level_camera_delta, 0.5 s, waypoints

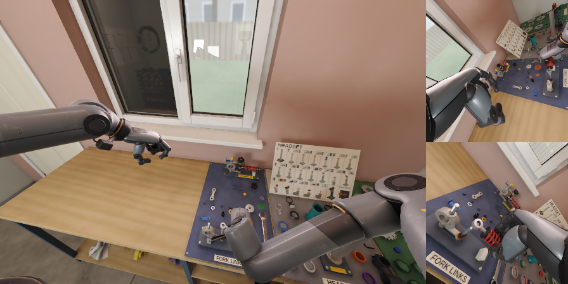R 99 595 255, 16 99 -3, 12 1 99, 25, tips 17 26 123, 25 67 124, 6 67 125, -14 65 121. L -201 337 367, 1 100 0, -79 1 -62, 13, tips 17 -25 108, 26 -67 109, 6 -44 75, -13 -40 67. Base. Camera 729, 0 58 81, 100 0 0

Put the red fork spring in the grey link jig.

R500546500500500500475t502524492i499487496m500492497r500496499 L500500500500500500501t500500500i500500500m500499500r500500500 B500500500
